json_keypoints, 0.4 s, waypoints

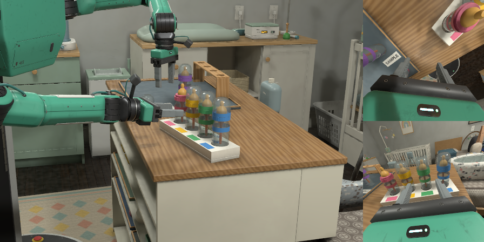R 604 10 974, 67 73 -14, 74 -67 0, 64. L 460 294 987, 1 0 -100, -19 -98 -1, 72. Base. Camera 1116 -1316 1385, -33 90 -30, 94 35 1
{"right": {"points": [524.4, -78.2, 990.7, 573.3, 37.9, 973.6, 635.4, -18.6, 973.9]}, "left": {"points": [458.8, 293.8, 1107.4, 451.4, 248.9, 987.1, 469.0, 339.5, 987.6]}, "base": [0.0, 0.0, 0.000]}

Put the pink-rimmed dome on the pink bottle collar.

{"right": {"points": [524.5, -77.9, 990.5, 573.5, 38.1, 973.4, 635.6, -18.5, 973.7]}, "left": {"points": [342.6, 397.0, 1045.2, 335.1, 353.0, 924.6, 352.0, 443.6, 925.7]}}
